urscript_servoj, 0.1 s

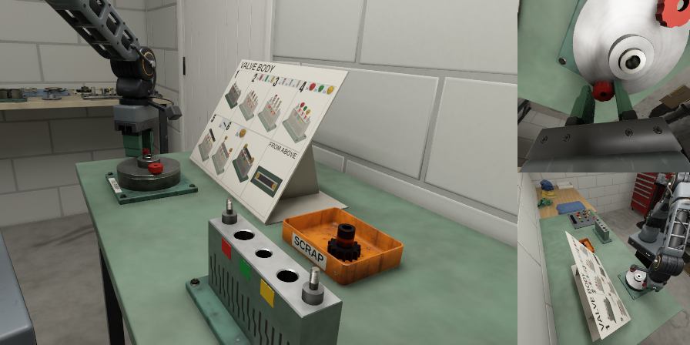R joints -35 32 92 0 56 -90, 464 285 67, 0 -1 -100, -81 -58 1, 33. Torso joints 467. Camera 154 -492 297, 62 72 -33, 77 -64 4
servoj([-0.6142, 0.5650, 1.6094, -0.0027, 0.9740, -1.5776])
rq_move(165)
set_torso([0.467])

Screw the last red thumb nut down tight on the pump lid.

servoj([-0.6126, 0.5522, 1.6283, -0.0069, 0.9662, -2.1002])
